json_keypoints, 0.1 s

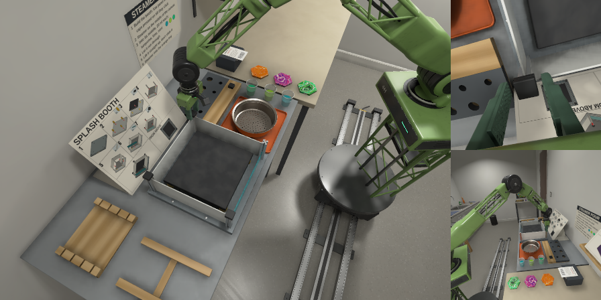R 996 19 135, 0 0 -100, 48 88 0, 42. Base. Camera 916 703 938, -4 -53 -84, -100 5 2
{"arm": {"points": [996.1, 18.8, 255.0, 981.1, -8.2, 134.9, 1011.0, 46.4, 135.0]}, "base": [0.0, 0.0, 0.000]}

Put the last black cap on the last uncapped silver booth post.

{"arm": {"points": [996.0, 18.7, 259.0, 981.1, -8.2, 138.9, 1011.0, 46.4, 139.1]}}
